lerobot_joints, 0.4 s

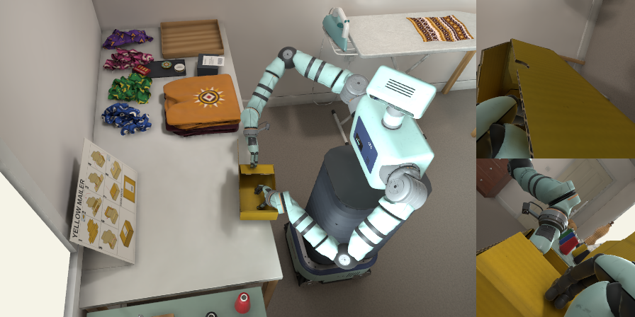R joints 91 65 -109 97 -8 33 66, 488 -125 88, 4 34 -94, 13 93 34, 31, tips 12 17 105, 18 60 106, 3 62 105. L joints 41 31 -43 101 71 -65 -33, 487 16 14, 46 -8 -89, 9 99 -4, 55, tips 9 -5 104, 15 -72 105, 3 -73 105. Torso joints 232. Base. Camera 754 755 1368, -13 -57 -81, -99 16 4
{"right_j1.pos": 91.2, "right_j2.pos": 64.6, "right_j3.pos": -108.7, "right_j4.pos": 96.8, "right_j5.pos": -7.8, "right_j6.pos": 32.9, "right_j7.pos": 66.3, "right_grip.pos": 38, "right_thumb_x.pos": 12.4, "right_thumb_y.pos": 17.4, "right_thumb_z.pos": 104.6, "right_index_x.pos": 18.2, "right_index_y.pos": 60.2, "right_index_z.pos": 105.5, "right_middle_x.pos": 3.4, "right_middle_y.pos": 61.6, "right_middle_z.pos": 105.2, "left_j1.pos": 41.3, "left_j2.pos": 30.5, "left_j3.pos": -42.7, "left_j4.pos": 101.0, "left_j5.pos": 71.4, "left_j6.pos": -64.6, "left_j7.pos": -32.9, "left_grip.pos": 68, "left_thumb_x.pos": 8.8, "left_thumb_y.pos": -5.1, "left_thumb_z.pos": 104.1, "left_index_x.pos": 15.2, "left_index_y.pos": -72.4, "left_index_z.pos": 104.7, "left_middle_x.pos": 3.3, "left_middle_y.pos": -72.6, "left_middle_z.pos": 105.1, "t1.pos": 231.5, "forward.pos": 0.0, "left.pos": 0.0, "turn_left.pos": 0.0}

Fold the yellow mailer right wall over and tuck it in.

{"right_j1.pos": 95.4, "right_j2.pos": 54.5, "right_j3.pos": -118.1, "right_j4.pos": 92.5, "right_j5.pos": -9.4, "right_j6.pos": 25.6, "right_j7.pos": 74.4, "right_grip.pos": 39, "right_thumb_x.pos": 12.2, "right_thumb_y.pos": 17.4, "right_thumb_z.pos": 104.9, "right_index_x.pos": 18.0, "right_index_y.pos": 62.4, "right_index_z.pos": 105.4, "right_middle_x.pos": 3.3, "right_middle_y.pos": 61.7, "right_middle_z.pos": 105.7, "left_j1.pos": 41.2, "left_j2.pos": 30.2, "left_j3.pos": -43.0, "left_j4.pos": 99.3, "left_j5.pos": 72.0, "left_j6.pos": -63.9, "left_j7.pos": -34.7, "left_grip.pos": 66, "left_thumb_x.pos": 12.7, "left_thumb_y.pos": -6.4, "left_thumb_z.pos": 104.8, "left_index_x.pos": 18.1, "left_index_y.pos": -72.2, "left_index_z.pos": 105.2, "left_middle_x.pos": 3.3, "left_middle_y.pos": -72.9, "left_middle_z.pos": 105.1, "t1.pos": 230.7, "forward.pos": 0.1, "left.pos": 0.1, "turn_left.pos": 0.0}
